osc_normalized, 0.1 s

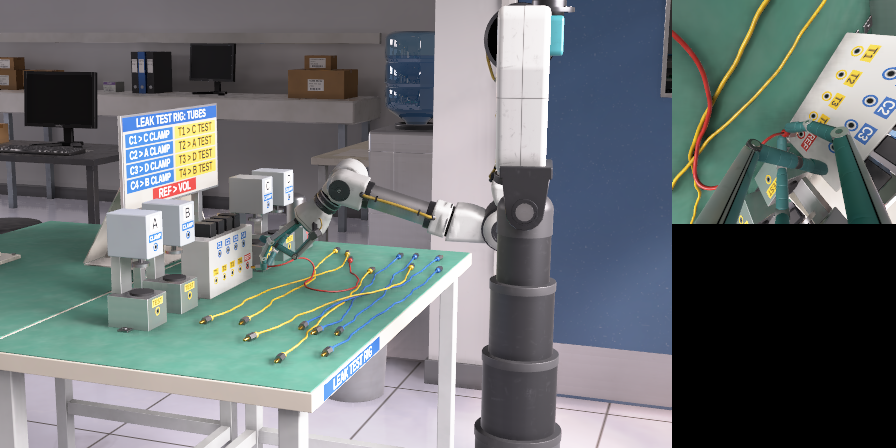R 586 -352 38, 67 -10 -73, 73 -10 68, 37, tips 0 53 154, 10 2 198, -10 2 198. Base. Camera -22 1854 562, 20 -96 -18, -98 -20 0

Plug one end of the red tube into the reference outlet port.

[0.007, -0.001, -0.009, -0.005, -0.099, 0.000, 0.75, 0.000, 0.000, 0.000, 0.000, 0.000, 0.000, 0.000, 0.000, 0.000, 0.000, 0.000, 0.000]
